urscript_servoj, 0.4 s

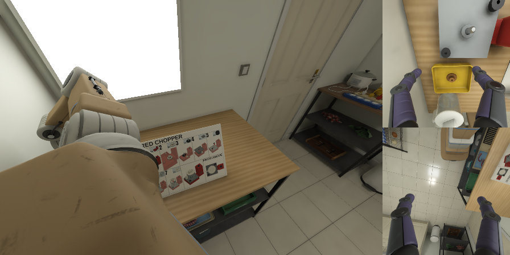R joints 151 -10 -147 64 -66 81 58, 409 -137 559, 0 0 -100, 0 100 0, 126, tips 0 -74 146, 0 74 147. L joints -37 92 -102 83 49 6 -94, -138 639 111, 0 0 -100, 98 -18 0, 106, tips 0 62 147, 0 -60 148. Torso joints 682. Base. Head 57 40. Camera 59 76 721, 41 64 -65, 84 -54 0
servoj([2.6268, -0.1773, -2.5578, 1.1118, -1.1493, 1.4130, 1.0182]) # right
rq_move(0) # right
set_thumb([0.000, -0.074, 0.146]) # right
set_index([0.000, 0.074, 0.147]) # right
servoj([-0.6384, 1.6000, -1.7861, 1.4528, 0.8614, 0.0977, -1.6481]) # left
rq_move(41) # left
set_thumb([0.000, 0.062, 0.147]) # left
set_index([0.000, -0.060, 0.148]) # left
set_torso([0.682])
set_base([0.000, 0.000, 0.0000])
set_head([1.0008, 0.7011])

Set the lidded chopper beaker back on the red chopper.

servoj([2.6271, -0.1785, -2.5580, 1.1108, -1.1491, 1.4145, 1.0187]) # right
servoj([-0.6814, 1.6504, -1.8550, 1.8046, 0.9706, -0.0693, -1.1481]) # left
rq_move(1) # left
set_thumb([0.000, 0.071, 0.146]) # left
set_index([0.000, -0.071, 0.147]) # left
